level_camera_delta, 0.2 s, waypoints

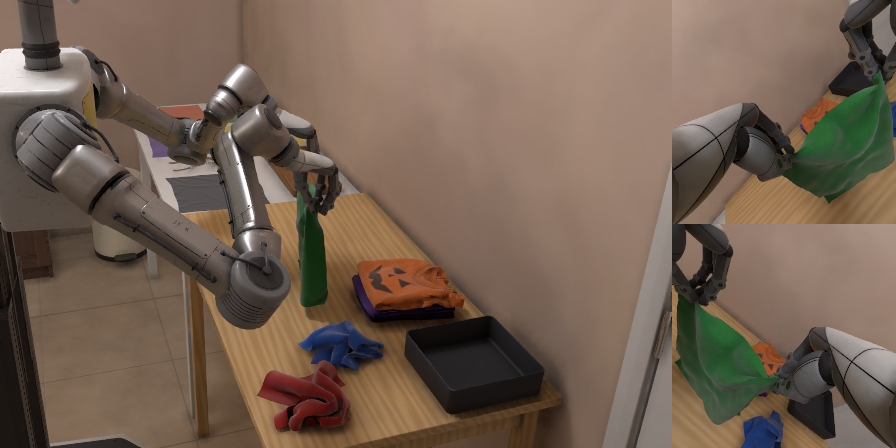R -13 680 1463, 12 99 6, 89 -14 44, 0, tips 17 41 135, 25 53 135, 6 53 136, -11 51 132. L -56 680 1658, 13 99 0, -99 13 -2, 0, tips 18 -46 132, 25 -59 135, 7 -57 134, -11 -55 131. Base. Camera 1747, 2 44 90, 100 -4 0

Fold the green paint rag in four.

R503494503500501499500t503524491i496487495m500494496r500500500 L500494504500499499500t501488495i498509497m500504499 B500500500
